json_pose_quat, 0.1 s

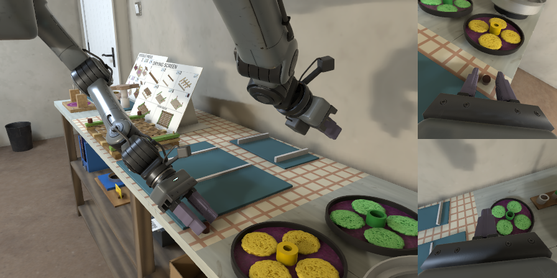R 599 -395 210, 82 -7 -57, -8 -100 0, 0. L 334 -308 25, 39 -73 -56, -88 -48 0, 40. Base. Camera 50 -813 418, 48 81 -33, 86 -50 0
{"right": {"position": [0.599, -0.395, 0.210], "rotation": [0.019, 0.886, -0.036, 0.462], "gripper": 0.000}, "left": {"position": [0.334, -0.308, 0.025], "rotation": [0.239, 0.761, -0.451, 0.401], "gripper": 0.040}, "base": [0.000, 0.000, 0.000]}

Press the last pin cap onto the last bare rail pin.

{"left": {"position": [0.333, -0.308, 0.025], "gripper": 0.000}}
